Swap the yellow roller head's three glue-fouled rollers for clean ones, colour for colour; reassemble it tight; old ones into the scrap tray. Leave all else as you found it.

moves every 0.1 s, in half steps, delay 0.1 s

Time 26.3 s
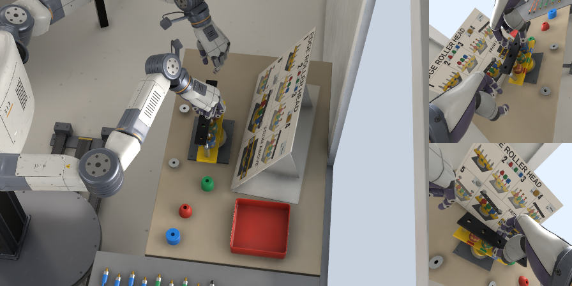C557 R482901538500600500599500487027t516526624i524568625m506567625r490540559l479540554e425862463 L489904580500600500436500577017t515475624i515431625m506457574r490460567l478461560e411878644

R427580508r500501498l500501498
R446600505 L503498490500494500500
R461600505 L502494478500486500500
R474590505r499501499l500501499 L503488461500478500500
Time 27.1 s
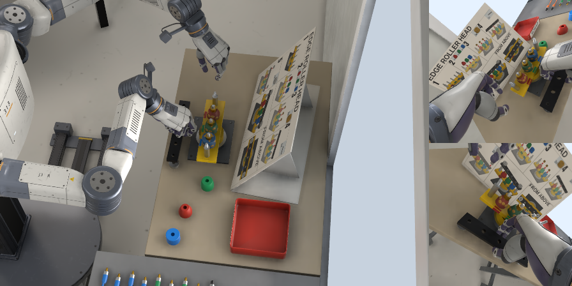C557 R466930540500600500599500487027t516526624i523568625m506567625r490542556l478542551e424878461 L490901568500600500420500560017t515475624i515430625m506457574r490460566l478461560e417876639

L505494439500464500500
L505498441500462500500
L505500441501462498500
L504514449501468498500
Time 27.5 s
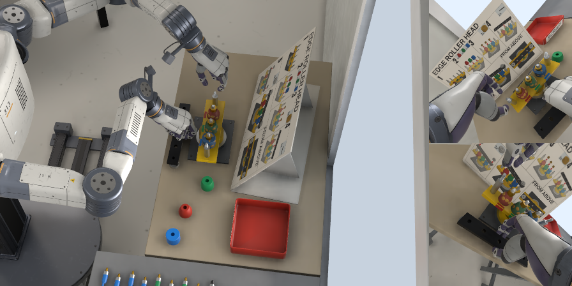C557 R466932540500600500599500487027t516526624i523568625m506567625r489542556l478542551e424879461 L491900556500600500407500537017t515475624i515430625m506457574r490460566l478461560e424876630

L503534459500476500500
L500546477
Rt500521494r500501500 L500546492500496500500
L498540499
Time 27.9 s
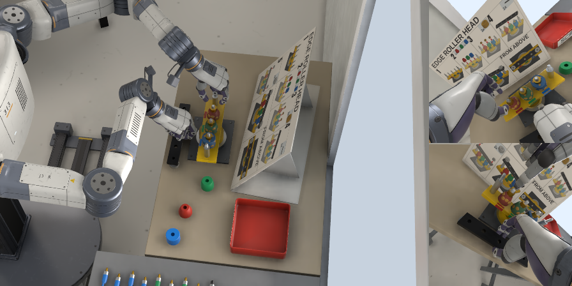C557 R466932540500600500599500487027t515526624i523568625m506567625r490542556l478542551e424878461 L491907549500600500403500523017t515475624i515430625m506457574r490460566l478461560e426880625

L499530502
L500518500
L500508500
hold
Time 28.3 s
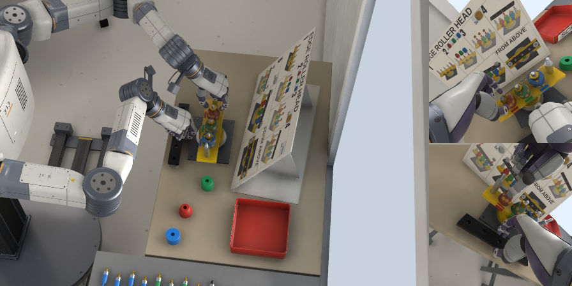C557 R466932540500600500599500487027t514526624i523568625m506568625r490543556l478542551e424878461 L491912549500600500403500523017t515475624i515430625m506457574r490460566l478461560e426882625

hold
hold
R498500499t501514497i500493499m500493498 Lt500496500i500504500
Rt500503500i500498500m500498500
Rt500499500i500502500m500501500 Lt500496500i500504500
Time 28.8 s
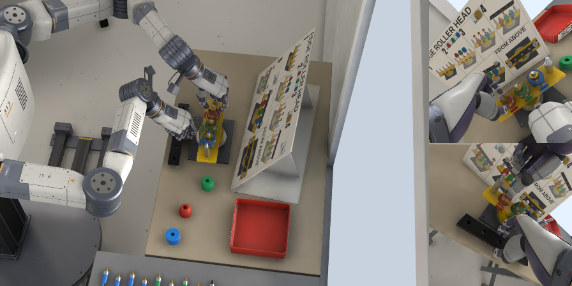C557 R466932540500600500599500487028t514525625i524568626m506568626r490543556l478542551e424879461 L491913549500600500403500523013t515473624i515433625m506457574r490460566l478461560e426882625

R500500500t500497500i499504500m500503500 Lt500497500i500504500
Rt500494499i500507499m500507499r500500501l500500501 Lt500497500i500504500
Rt500490500i500508500m500510500r500499502l501498503 Lt500497500i501504500
Rt501493500m500507500r500498506l501497503 Lt500497500i501505500
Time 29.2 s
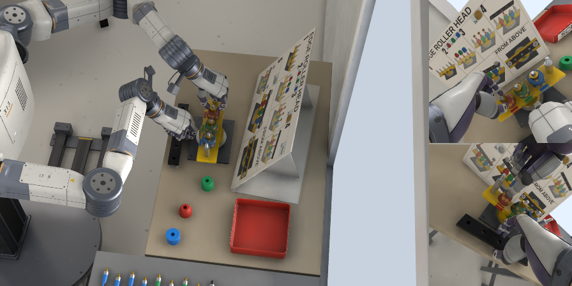C557 R466932540500600500599500487042t514519624i523575625m506575625r490542557l478541552e424878461 L491913549500600500403500523008t515469624i515437625m506457574r490460566l478461560e426882625

Rt501497500m500503500r500499504l500499502 Lt500501500
Rl501498503 Lt500497499i500503499
Rr500500502l500501504 Lt501492498i501506498m500500497r500500497l501500498
L500496500t501491498i501506498
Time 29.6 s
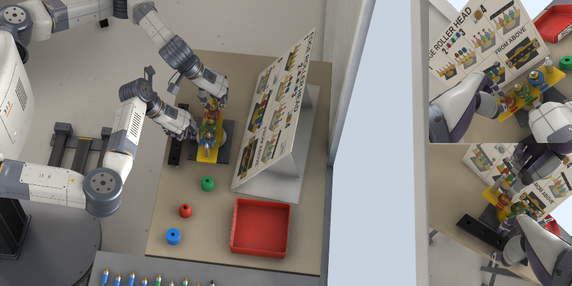C557 R466932540500600500599500487048t515516624i523578625m506578625r490541562l479539556e424879461 L491913549500600500403500523006t515469624i516439625m506457573r490460565l478461559e426882625

Rr500500502l500501503 L500482500t501491498i501507498m500500497r500500497l501500497
Rr500500502 L500464500i501508498m500500497r500500497
Rr500500502 L496446505500504500500t500492498m500500497l501500498e502470507
L492442514500512500500m500500497r500500497l500500498
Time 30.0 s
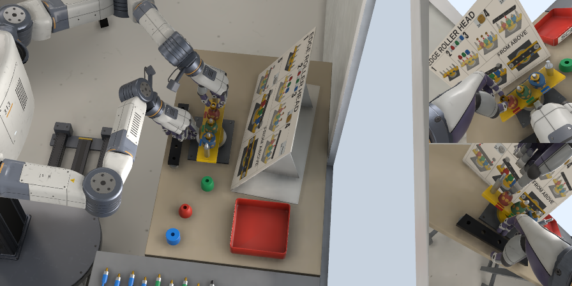C557 R466932540500600500599500487048t515516624i523578625m506578625r490541564l478539559e424878461 L491906549500600500403500524005t516468624i516439626m507457569r490460561l479461556e426879625

Rr500499501 L485456531500522500500
Rr500499501 L479480544500532500500m500500497r500499497l500500498
L477498552500538500500
L475508551500538500500m500500497r500499498l500499498
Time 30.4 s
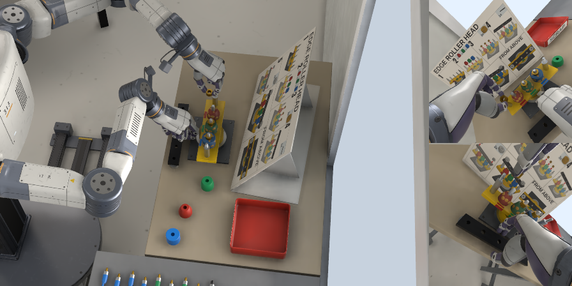C557 R466932540500600500599500487048t515516624i523578625m506578625r490540566l478539559e424878461 L487901557500600500410500543005t515468624i516439626m507456566r490459558l479460554e421876634

L475510549499538502500
R501494498 L475510549499538502500
R501480498 L475510549500538500500m500499498r500499499l500499499
R502460499 L476510547500536500500
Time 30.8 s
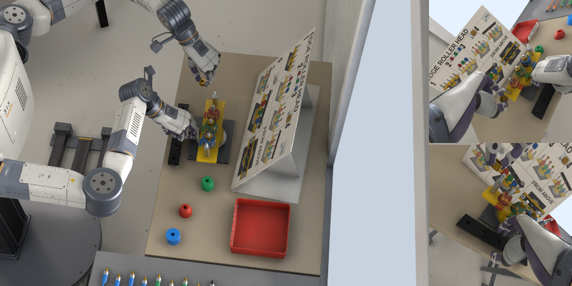C557 R466931540500600500599500487048t515516624i523578625m506578625r490540566l478539559e424878461 L482903567500600500424500565005t515468624i516439626m507456564r490459557l478459552e412877643

R506438500500498500500e504472495 L480510540500530500500
R516420496500494500500e504464493 L487506530499522502500t501492498m500499500r499499499l500499499
R532408490500488500500e503454488 L494504515499512502500
R546402484500482500500e501450482
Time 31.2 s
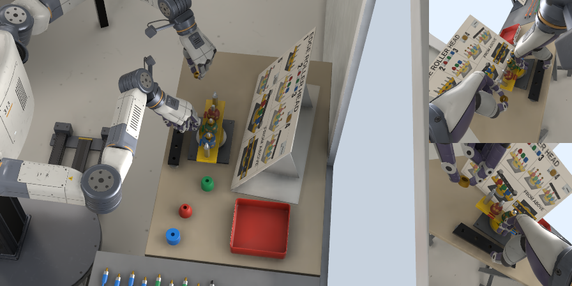C557 R469916539500600500600500492048t515516624i523578625m506578625r490540566l478539559e425870459 L479904574500600500436500577006t516468624i516439626m507455563r490457556l478458551e407877647

R553400482500478500500
R555408489500476500500
R562432510500470500500
R563470533500466500500
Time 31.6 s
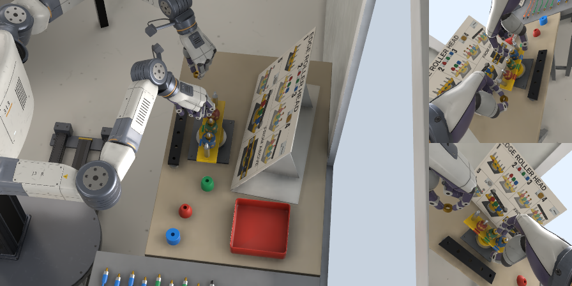C557 R480898537500600500600500509048t515516624i523578625m506578625r490540566l478539559e425861458 L479904574500600500436500577006t516468624i516439626m507455563r490457556l478458551e407877647

R559518555500464500500
R547552560500470500500e503518553 Le499500502
R530572546501478498500e502520538
R516572525
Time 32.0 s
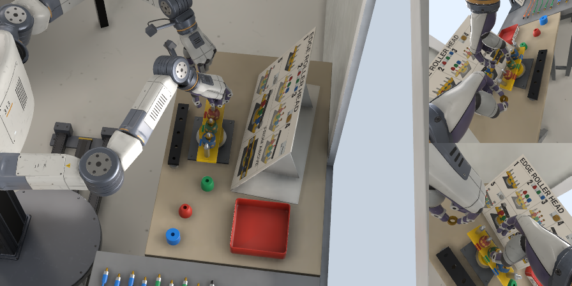C557 R490903547499600499596501528048t515516624i523578625m506578625r490540566l478539559e426862466 L479904574500600500436500577006t516468624i516439626m507455563r490457556l478458551e407877647

R504570509502496499500
R499564502
R500550500
R500536500
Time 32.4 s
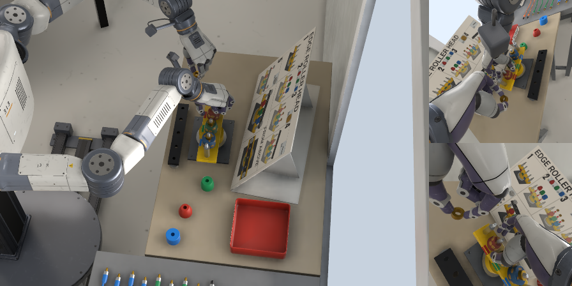C557 R491916549500600500595500532048t515516624i523578625m506578625r490540566l478539559e426868469 L479904574500600500436500577006t516468624i516439626m507455563r490457556l478458551e407876647

hold
hold
R500500500
hold
Rt500502500i500498500m500498500
